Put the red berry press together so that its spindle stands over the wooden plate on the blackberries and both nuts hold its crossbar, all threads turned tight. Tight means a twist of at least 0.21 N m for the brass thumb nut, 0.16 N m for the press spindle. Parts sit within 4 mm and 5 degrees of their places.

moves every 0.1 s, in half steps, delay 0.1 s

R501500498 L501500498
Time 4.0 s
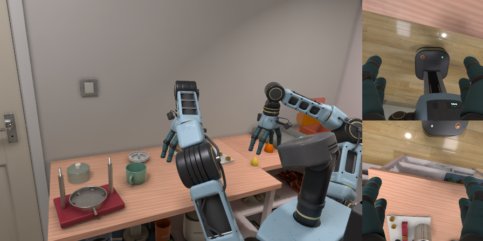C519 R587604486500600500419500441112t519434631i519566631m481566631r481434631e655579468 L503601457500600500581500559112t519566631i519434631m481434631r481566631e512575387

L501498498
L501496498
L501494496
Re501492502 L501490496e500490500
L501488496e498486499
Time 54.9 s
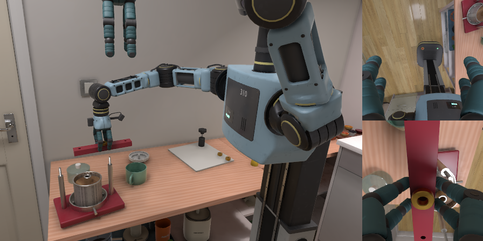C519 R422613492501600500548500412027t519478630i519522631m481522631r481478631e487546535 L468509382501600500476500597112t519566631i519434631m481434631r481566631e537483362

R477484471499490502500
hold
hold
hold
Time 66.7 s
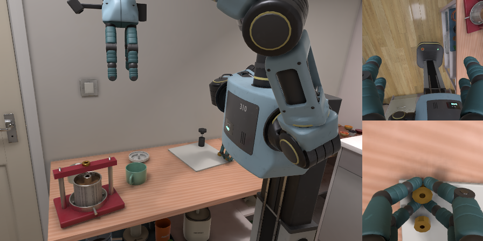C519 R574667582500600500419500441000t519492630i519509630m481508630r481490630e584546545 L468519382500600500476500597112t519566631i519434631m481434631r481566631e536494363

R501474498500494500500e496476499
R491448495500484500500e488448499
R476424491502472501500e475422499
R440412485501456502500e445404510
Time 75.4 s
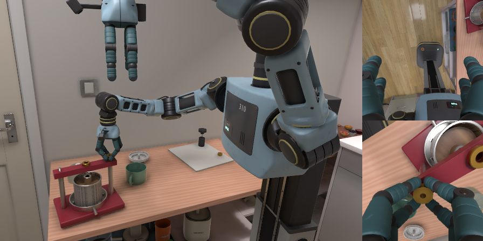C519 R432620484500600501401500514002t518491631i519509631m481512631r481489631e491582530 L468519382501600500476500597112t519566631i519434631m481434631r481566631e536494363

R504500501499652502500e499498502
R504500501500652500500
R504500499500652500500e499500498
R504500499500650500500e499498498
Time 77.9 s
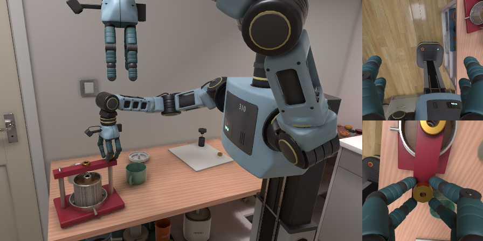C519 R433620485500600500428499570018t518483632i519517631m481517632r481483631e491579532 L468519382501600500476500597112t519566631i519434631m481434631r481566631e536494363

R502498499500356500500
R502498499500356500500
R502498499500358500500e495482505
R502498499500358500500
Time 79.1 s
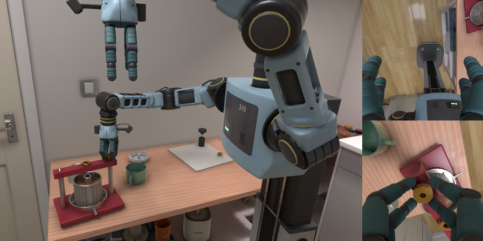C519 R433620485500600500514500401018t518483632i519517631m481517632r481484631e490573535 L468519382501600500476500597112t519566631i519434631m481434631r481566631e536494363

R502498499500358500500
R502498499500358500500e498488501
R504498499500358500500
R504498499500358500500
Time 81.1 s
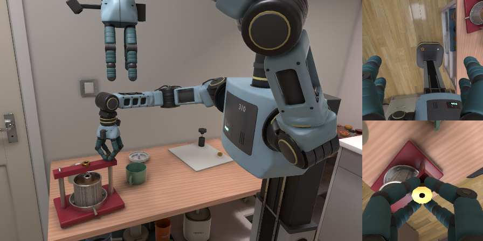C519 R433620484500600500595500467004t518490630i519510630m481509630r481491630e490571535 L468519382501600500476500597112t519566631i519434631m481434631r481566631e537494363

R504498501500644500500t500506498i500492498m500491497r500509497
R504496499500644500500t500506498i500492497m500490496r500510496
R504496499500642500500t500506497i500491496r500510495
R504498499500642500500t500505498i500493497m500492496r500509496
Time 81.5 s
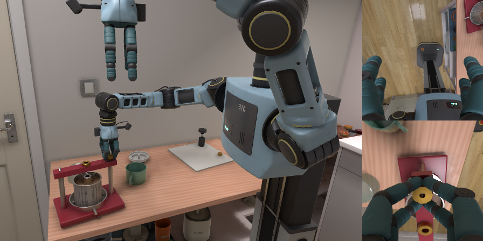C519 R432620484500600500540501408000t519493630i519508630m481508630r481492630e490572535 L468519382501600500476500597112t519566631i519434631m481434631r481566631e537494363

R504498499500644500500t500503499i500495498m500494498r500506498
R504496499500644500500t499502499i500497498m500495498r500505498e499506496
R504498499500644500500t499501500i500497499m500496499r500504499
R504498499499642502500i500498499m500497499r500503499
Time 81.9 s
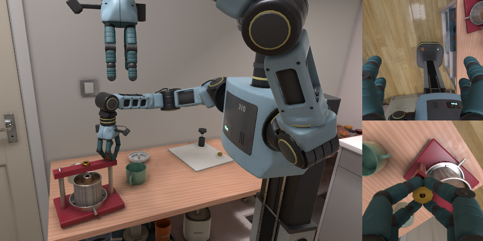C519 R432620484500600500459500409000t519493630i519509630m481508630r481492630e490574534 L468519382501600500476500597112t519566631i519434631m481434631r481566631e537494363

R504498499499642502500t499500500i500498500
R504498499499642502500i500499500m500498499r500502499
R504498499500644500500t500499500i500499500r500501499
R504498499500644500500i500499500m500499500r500501500
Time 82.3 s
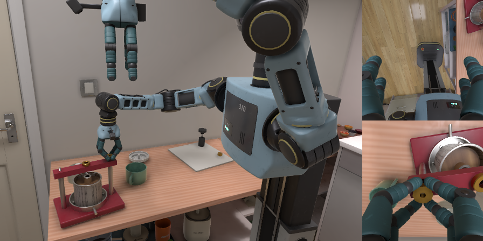C519 R432620484499600500405500468002t519492630i519510630m481509631r481492630e491575534 L468519382501600500476500597112t519566631i519434631m481434631r481566631e537494363

R504498499500644500500i500501500e500510494
R504498499500644500500i500499500
R504498499500644500500m500498499
R504498499500642500500
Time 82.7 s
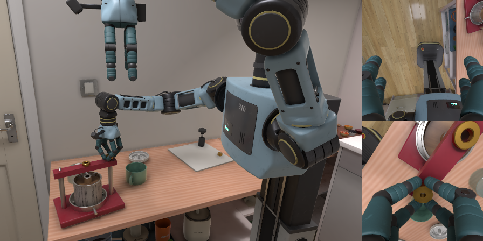C519 R433620484500600500412500548003t519492630i519510631m481510631r481492631e491577533 L468519382501600500476500597112t519566631i519434631m481434631r481566631e537494363

R504498501499642502500
R504498499499642502500
R504498499499644502500i500500499r500501500e500514492
R504498499500644500500m500499500
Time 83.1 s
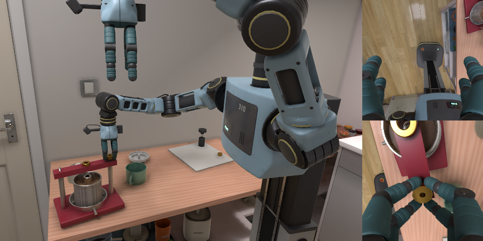C519 R432620484500600500476500597002t519491630i519509631m481509631r481491631e492580532 L468519382501600500476500597112t519566631i519434631m481434631r481566631e537494363

R504498499500644500500r500501499
R504498499500618500500t500501500i500499500m500498499r500502499
R504498499500574500500t500502500i500498500m500497499r500503499
Ri500497499m500496498r500504498
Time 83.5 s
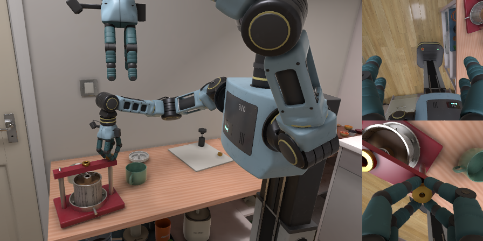C519 R433620485500600500550500587003t519491630i519509630m481509631r481491631e492583530 L468519382501600500476500597112t519566631i519434631m481434631r481566631e537494363

Ri500498499m500497499
Rt499501500i500499500m500498500r500503499
Rt499500500m500499500r500502499
Ri500500501
Rt500498500i500502500m500502500r500499500
R504498499500496500500t500495500i500505500m500505500r500496500
R502498499500486500500t500493500i500507500m500508500r500493500
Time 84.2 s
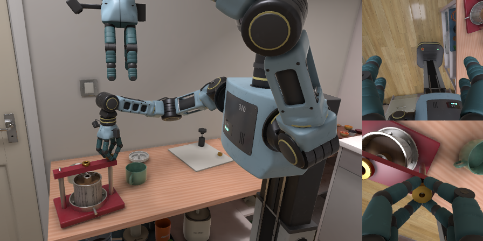C519 R433620485500600500557500582003t519490631i519510630m481509631r481490631e492583530 L468519382501600500476500597112t519566631i519434631m481434631r481566631e536494363

R502498499500468500500t499493500i500507501m500508500
R502498499502430501500t499495500r500494500
R502500499502392501500m500502500r500497500
R502500499500364500500t500500501r500499500
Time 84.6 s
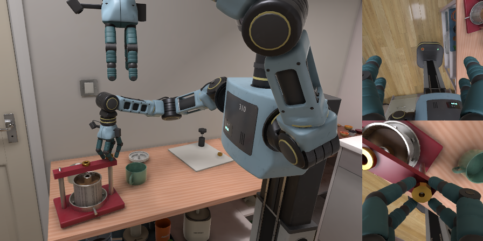C519 R433620485500600500535500594017t518483631i519516631m481517631r481483631e492583530 L468519382501600500476500597112t519566631i519434631m481434631r481566631e536494363

R502498499500352500500t500501500e495478509
R502498501500348500500
R502498499500348500500
R502498499500348500500
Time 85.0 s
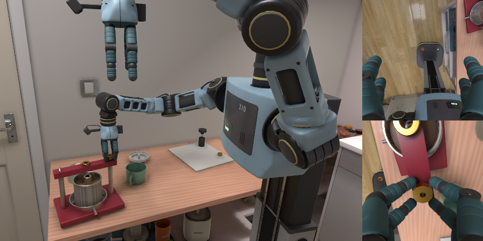C519 R433620484500600500453499588017t518484631i519517631m481517631r481483631e491580532 L468519382501600500476500597112t519566631i519434631m481434631r481566631e536494363

R502498499500348500500
R502498499500348500500
R504498499500348500500
R502498499500348500500
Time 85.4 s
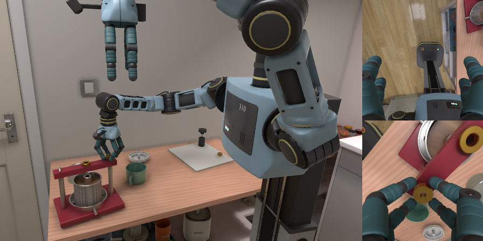C519 R433620484499600500402499520017t518484631i519517631m481517631r481483631e491577533 L468519382501600500476500597112t519566631i519434631m481434631r481566631e536494363

R502498499500348500500e495482505
R502498499501348498500
R502498499500348500500
R502498501500348500500
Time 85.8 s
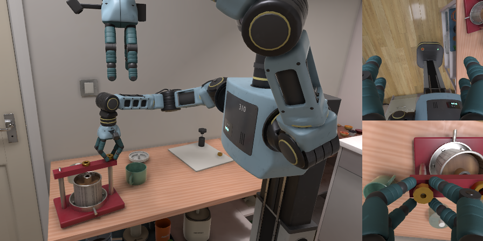C519 R433620484500600500422500437017t518484631i519517631m481517631r481483631e491575534 L468519382501600500476500597112t519566631i519434631m481434631r481566631e536494363

R502498501500348500500
R504498499502348501500
R502498499502348501500
R502498499502346501500
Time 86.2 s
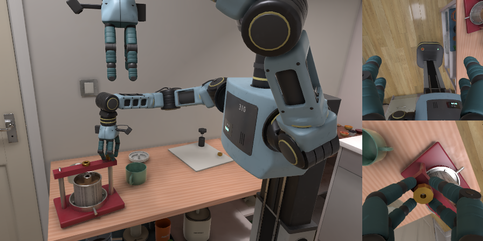C519 R433620485500600500499500400017t518484631i519517631m481517631r481483631e490573534 L468519382501600500476500597112t519566631i519434631m481434631r481566631e536494363

R502498499500346500500
R502498499500348500500e496486501
R502498499500348500500
R504498499502348501500
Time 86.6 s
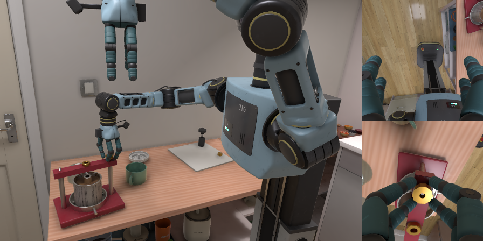C519 R433620484500600500577500436017t518484631i519517631m481517631r481483631e490572535 L468519382501600500476500597112t519566631i519434631m481434631r481566631e536494363

R502498499502348501500
R502498499500348500500
R502500499500356500500
R502498499500396500500
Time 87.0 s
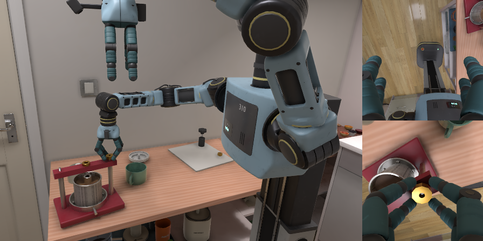C519 R433620484500600500598500518017t518484631i519517631m481517631r481483631e490570535 L468519382501600500476500597112t519566631i519434631m481434631r481566631e536494363

hold
hold
R504498499500496500500
hold
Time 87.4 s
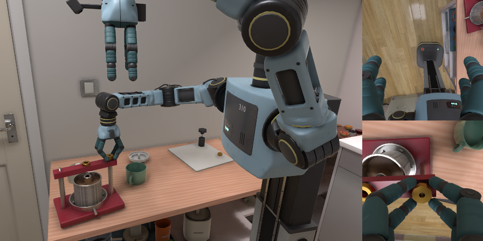C519 R433620484500600500586500551017t518484631i519517631m481517631r481483631e490570535 L468519382501600500476500597112t519566631i519434631m481434631r481566631e536494363

hold
R502498499500504500500t500504500i500495500m500496500r500505500
R502498499500510500500
R502498499500522500500t500504500i500495500m500496500
R502500499500540500500t501500500i500496500m500496500r500504500
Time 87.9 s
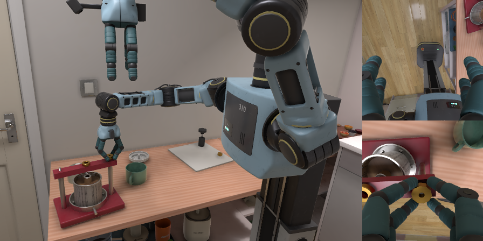C519 R433620484500600500588500548011t518486631i519513631m481514631r481486631e490570535 L468519382501600500476500597112t519566631i519434631m481434631r481566631e536494363

R502500499500576500500t500503499i500496498m500497499r500504499
R502498499500612500500t500504498i500494497m500495498r500506498
R502498499500638500500t500505499i500494498m500495498r500505498e499502498
R502498499500648500500t500505499i500494498m500494498r500506498
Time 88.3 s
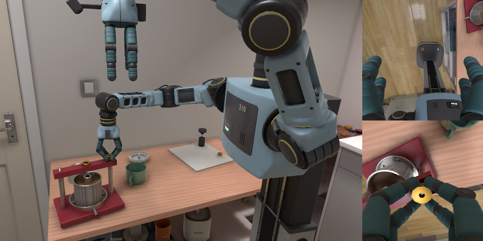C519 R433620484500600500600500505005t519488630i519510630m481510630r481490630e490570535 L468519382501600500476500597112t519566631i519434631m481434631r481566631e536494363

R502498501502650501500t500505498i500493497m500494498r500507497
R504498501500650500500t500506498i500491496m500493497r500508496
R504498501500652500500t500506498i500489496m500492497r500510496
R504498501500652500500t500506497i500488495m500491496r500511495
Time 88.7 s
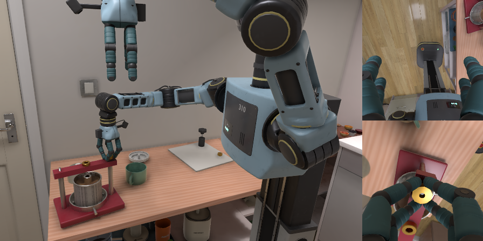C519 R432620484500600500568500427001t519492630i519509630m481508629r481491630e490571535 L468519382501600500476500597112t519566631i519434631m481434631r481566631e536494363

R504498501500652500500
R504498499500650500500t499505498r500510496
R504498499500650500500
R504498499500650500500e499506496
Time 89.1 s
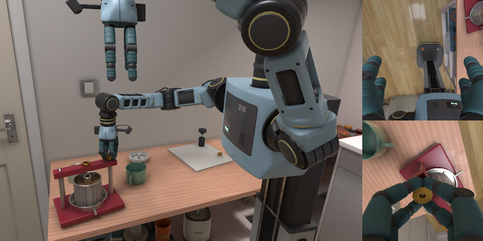C519 R432621484500600500488500401000t519493629i519508630m481508629r481492630e490573534 L468519382501600500476500597112t519566631i519434631m481434631r481566631e537494363

R504498499500652500500
R504498499500652500500i500490496m500492497r500509496
R504498499500652500500i500491496m500493497r500508496
R504498499500650500500t500503499i500492497m500494498r500507497
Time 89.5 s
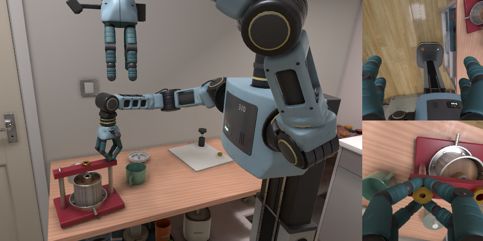C519 R432621484500600500416500446000t519493629i519508630m481508629r481492630e491574534 L468519382501600500476500597112t519566631i519434631m481434631r481566631e537494363

R504498499500650500500i500493497r500506497
R504498499500650500500t500502499m500495498r500506498
R504498499500650500500i500494497m500495498r500505498
R504498499500652500500t499501500i500494498m500496499e500510494
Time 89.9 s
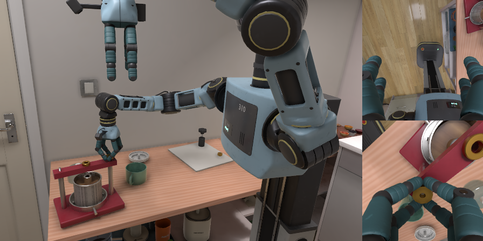C519 R432621484500600500404500529000t519493630i519508630m481508630r481492630e491577533 L468519382501600500476500597112t519566631i519434631m481434631r481566631e537494363

R504498499500652500500i500495498r500504498
R504498499500652500500
R504498499502650501500i500496498m500497499r500504499
R504498499502650501500t500501500i500497499m500498499r500503499
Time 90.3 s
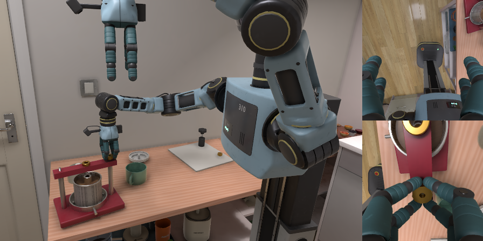C519 R432620484500600500462500592000t519492630i519508631m481508630r481491630e491579532 L468519382501600500476500597112t519566631i519434631m481434631r481566631e537494363

R504498499502650501500t499500500i500498499m500499499r500502499
R504498499499642502500i500499499m500500501r500502499
R504500499499602502500t499500500r500501499
R504498499500556500500i500499500r500501500
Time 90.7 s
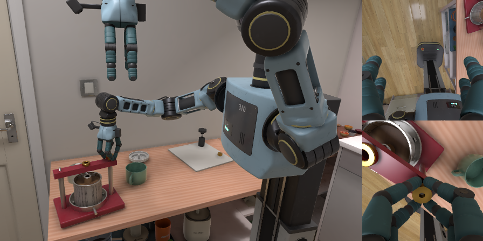C519 R432620485500600500543500590002t519491630i519509631m481509630r481490631e492583530 L468519382501600500476500597112t519566631i519434631m481434631r481566631e536494363

Rm500501500
hold
Rt500499500i500499500
Ri500500499r500501500
Ri500501500m500501500
R502500499500498500500t500497500i500503500m500504500r500498500
R502500499500490500500t499494501i500506501m500507501r500495500
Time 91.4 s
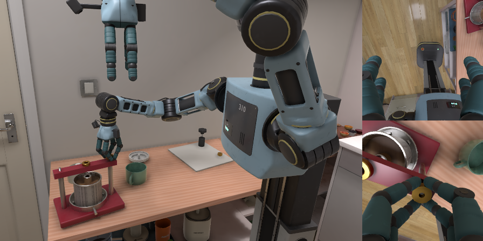C519 R433620485500600500557500582003t519491630i519509631m481509630r481490631e492584529 L468519382501600500476500597112t519566631i519434631m481434631r481566631e536494363

R502498499500480500500t499493501i500507501m500507501r500494500
R502498499499452502500t499494500i500506500r500494500e496488505
R502498499499414502500t500496500i500503500r500495500
R502498499500382500500t500499500m500501500r500498500
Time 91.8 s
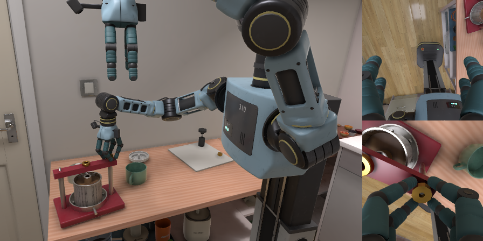C519 R433620485500600500547500588016t518484631i519516631m481515631r481485631e492583530 L468519382501600500476500597112t519566631i519434631m481434631r481566631e536494363

R504498499500364500500
R502498499500360500500t500501500r500501500
R502498499500358500500
R502498499500358500500
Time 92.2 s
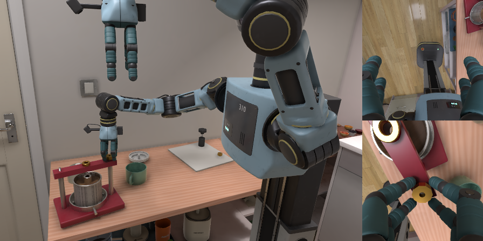C519 R433621484500600500477500597018t518483631i519517631m481516631r481483631e491580531 L468519382501600500476500597112t519566631i519434631m481434631r481566631e536494363

R502498499500358500500e496480507
R502498499500358500500
R502498499500358500500
R502498499500356500500
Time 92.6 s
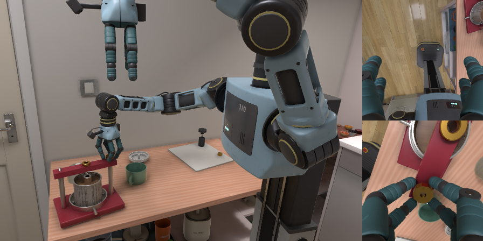C519 R433620484500600500413500550017t518483631i519517631m481516631r481484631e491577533 L468519382501600500476500597112t519566631i519434631m481434631r481566631e536494363

R502498501500356500500
R502498501500356500500
R502498499500358500500
R504498499500358500500
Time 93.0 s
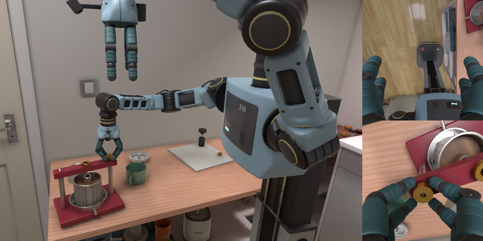C519 R432620485500600500405500469017t518483631i519517631m481516631r481484631e491575534 L468519382501600500476500597112t519566631i519434631m481434631r481566631e536494363

R502498499500358500500
R502498499500358500500
R502498499502358501500e496486501
R502498499502358501500
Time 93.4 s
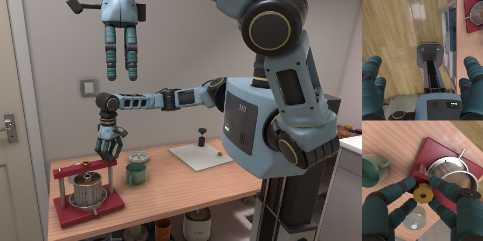C519 R433620484500600500458500409017t518483631i519517631m481516631r481484631e491574534 L468519382501600500476500597112t519566631i519434631m481434631r481566631e536494363

R504498499502356501500
R502498499500356500500
R502498499500358500500
R502498499500358500500
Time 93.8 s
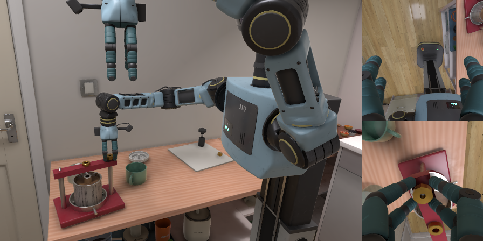C519 R433620484499600500539500408017t518483631i519517631m481516631r481484631e490572535 L468519382501600500476500597112t519566631i519434631m481434631r481566631e536494363

R502498499502358501500
R502498499502358501500
R502498499500358500500
R504498499500358500500
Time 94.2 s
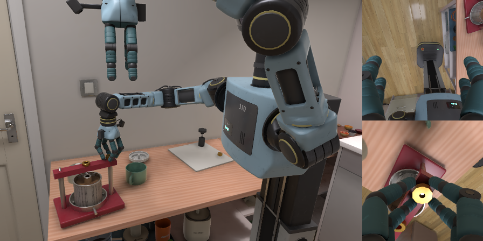C519 R433620484499600500594501466017t518483631i519517631m481516631r481484631e490571535 L468519382501600500476500597112t519566631i519434631m481434631r481566631e537494363

R504498499500356500500e496488501
R502498499502382501500
R502498499502426501500
R502498499500468500500
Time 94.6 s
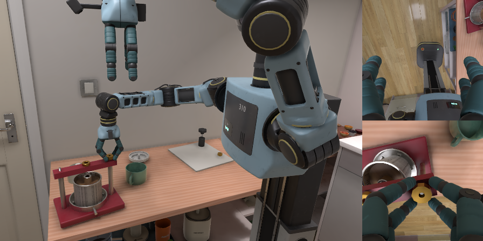C519 R433620484500600500590500544017t518483631i519517631m481516631r481484631e490569535 L468519382501600500476500597112t519566631i519434631m481434631r481566631e536494363

hold
hold
hold
R502498499500504500500t500505500i500494500m500494500r500505500
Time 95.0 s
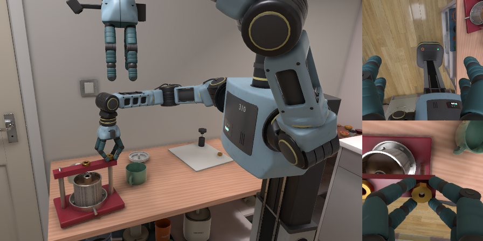C519 R433620484500600500583500556017t518483631i519517631m481516631r481484631e490569535 L468519382501600500476500597112t519566631i519434631m481434631r481566631e536494363

R502498499500510500500
R502498499500522500500t500505500r500505500
R502500499500540500500t500501499i500497499m500497499r500502499
R504500499500576500500t500504498i500494497m500494497r500506497
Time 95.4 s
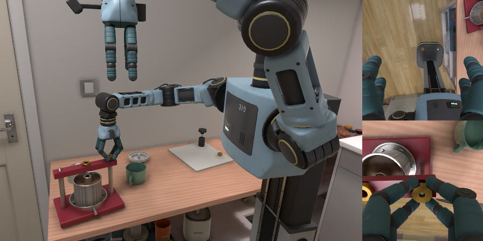C519 R433620484500600500587500550008t518487631i519512631m481511631r481488631e490569535 L468519382501600500476500597112t519566631i519434631m481434631r481566631e536494363

R504500499500612500500
R502498499500638500500t500506498i500493497m500492497r500507497
R502496499500650500500t500506498i500493497m500493497r500508497
R502498501500652500500t500506498i500492497m500492497r500509497
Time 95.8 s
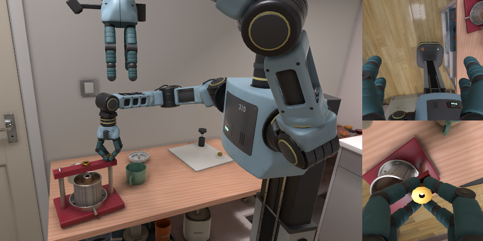C519 R433621484500600500599500489003t519489630i519509630m481508630r481490630e490570535 L468519382501600500476500597112t519566631i519434631m481434631r481566631e536494363

R502496501502652501500t500506498i500491496m500491496r500509496e499504496
R504496501502652501500t500506498i500490496m500490496r500510496
R504496501500654500500
R504498501500654500500i500490496
